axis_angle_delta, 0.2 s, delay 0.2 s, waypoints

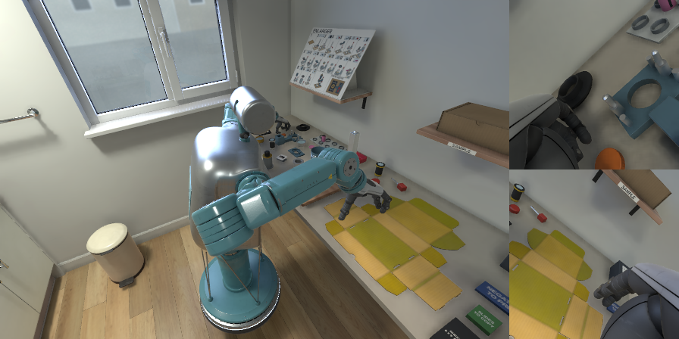R 382 -385 1042, 0 0 -100, 100 0 0, 96, tips 15 -12 123, 21 106 124, 4 106 125. L 516 669 781, -1 1 -100, -96 -26 0, 26, tips 16 -19 107, 16 -75 107, 6 -44 74. Base. Camera 20 -790 1541, 15 81 -57, 97 -24 -9

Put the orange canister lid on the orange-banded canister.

right position: 0.0 0.1 0.1
left position: 0.0 0.0 -1.8; rotation: -0.85 -0.50 0.13 0.5; gripper: 2.6; thumb: 0.0 -0.1 0.0; index: 0.0 0.0 0.1; middle: 0.0 0.0 0.0
base: 0.0 0.0 0.0
